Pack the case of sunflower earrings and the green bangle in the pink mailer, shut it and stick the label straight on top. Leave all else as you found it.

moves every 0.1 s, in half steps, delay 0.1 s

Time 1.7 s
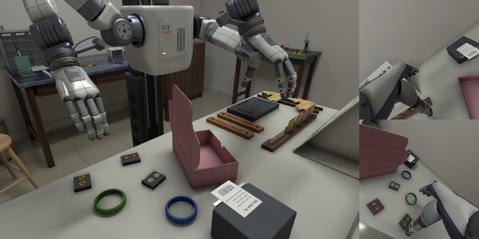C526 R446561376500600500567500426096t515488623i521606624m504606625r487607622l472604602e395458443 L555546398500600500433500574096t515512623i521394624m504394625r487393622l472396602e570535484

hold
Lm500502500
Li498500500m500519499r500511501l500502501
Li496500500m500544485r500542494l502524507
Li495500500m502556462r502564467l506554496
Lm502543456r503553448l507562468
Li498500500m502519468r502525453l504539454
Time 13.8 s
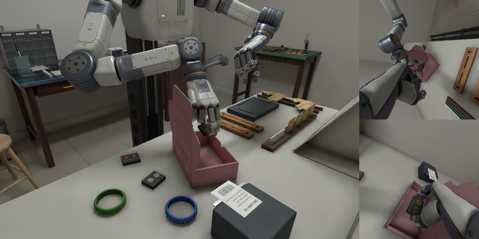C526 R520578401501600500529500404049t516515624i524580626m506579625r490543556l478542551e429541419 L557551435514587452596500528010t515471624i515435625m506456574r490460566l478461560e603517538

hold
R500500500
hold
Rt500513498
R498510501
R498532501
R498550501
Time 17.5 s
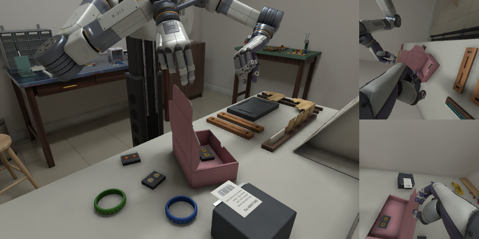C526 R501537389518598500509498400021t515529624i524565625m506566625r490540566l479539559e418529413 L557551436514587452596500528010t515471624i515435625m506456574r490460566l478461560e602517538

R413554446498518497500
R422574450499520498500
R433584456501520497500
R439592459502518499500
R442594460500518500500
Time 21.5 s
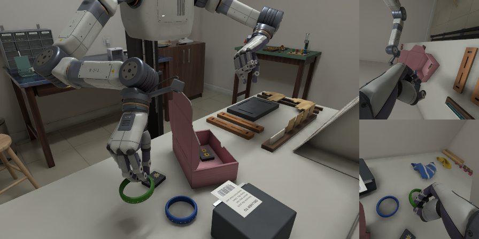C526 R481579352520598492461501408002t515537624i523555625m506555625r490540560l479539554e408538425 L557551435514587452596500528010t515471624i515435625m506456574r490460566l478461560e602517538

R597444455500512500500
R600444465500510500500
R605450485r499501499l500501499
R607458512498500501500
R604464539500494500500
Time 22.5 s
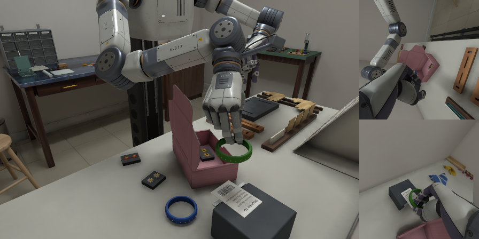C526 R530560360521597491460500408002t515537624i523555625m506555625r490542556l478542551e455537416 L557551435514587452596500528010t515471624i515435625m506456574r490460566l478461560e603517538

R483546605493506488500e455556549
R466562596497508495500e450550550
R460574579502510503500
R463572559508510509500
R471562542510508513500
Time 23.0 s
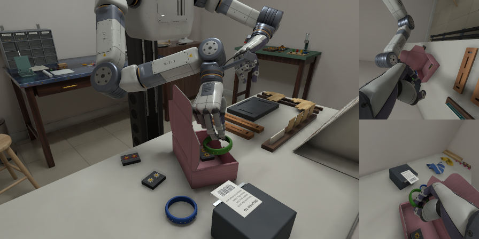C526 R525575384524596486454499411002t515537624i523555625m506555625r490542556l478542551e447550427 L557551436514587452596500528010t515471624i515435625m506456574r490460566l478461560e603517538

R480542525508504509500
hold
R497504502501500502500
hold
hold
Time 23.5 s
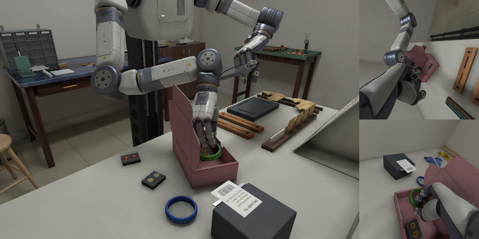C526 R521582389518598490452500412002t515537624i523555625m506555625r490542556l478542551e445553431 L557551436514587452596500528010t515471624i515435625m506456574r490460566l478461560e602517538

R500522500
R501544502
R499556503
R498554501e493506508
R498550501
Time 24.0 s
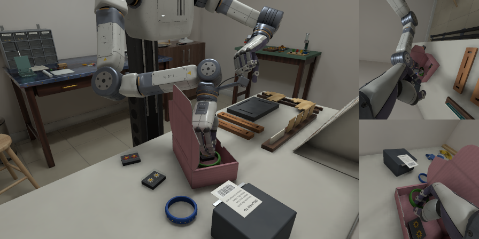C526 R521590389518598490452500412002t515537624i523555625m506555625r490542556l478542551e444554434 L557551436514587452596500528010t515471624i515435625m506456574r490460566l478461560e602517538

R500544500
R501534502
R500528500t500508498i499497499m500495498r500501500
Rt500503499i500499499m500498499
Rt500499500i500501500m500501500r500499500
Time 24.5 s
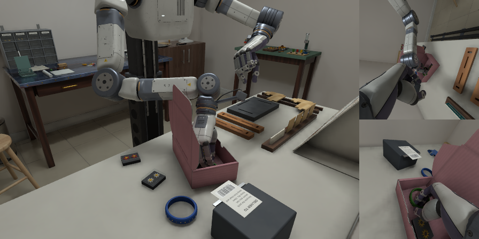C526 R522599389518598490452500412003t515537624i523554625m507555624r490542556l478542551e444556436 L557551436514587452596500528010t515471624i515435625m506456574r490460566l478461560e603517538

Rt500497499i500503500m500504500r500499500
Rt500496499i500505500m500506500
Rt500492500i500510500m500511501r500499504l500498504
Rt500494501i500508501m500512502l500499503
Rm499511502r500499507l501498506
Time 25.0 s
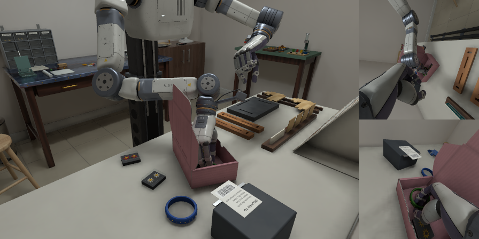C526 R522599389519598489452500412016t515530623i523562625m506561624r490541558l478541553e444556436 L557551436514587452596500528010t515471624i515435625m506456574r490460566l478461560e602517538

Rm499508502
Rm500507501r500500504l500500503
Rm500505501r500500502l500500502
Rr500500502l500500502
R498490501m500502502
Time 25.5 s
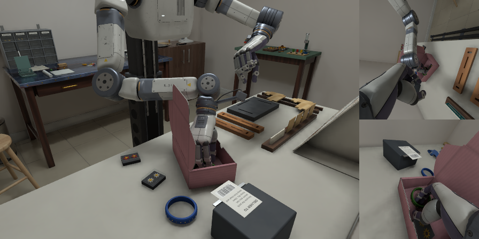C526 R522599389518598489452500412024t515528624i523565626m506569625r490540565l478540558e444556436 L557551436514587452596500528010t515471624i515435625m506456574r490460566l478461560e602517538

R498464501m501501502
R499440498m501498501
R499430498m500496499e504486479
R503430498m500496499e510484478
R510430497e519484477
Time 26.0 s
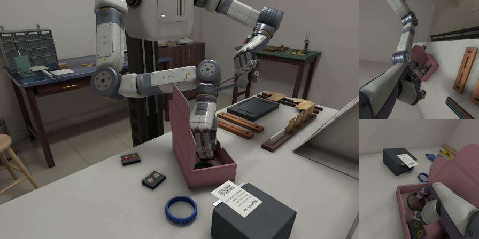C526 R521587389518598490452500412023t515528624i523565626m506568626r490540566l478539559e444554433 L557551436514587452596500528010t515471624i515435625m506456574r490460566l478461560e602517538

R527432491503502501500e541484479 L485502497
R552430481503504501500e569476476 L458504492
R560426465504506500500e582464471 L429506486
R549424446507510500500 L410508481500502500500
R521426425508514502500 L397508479
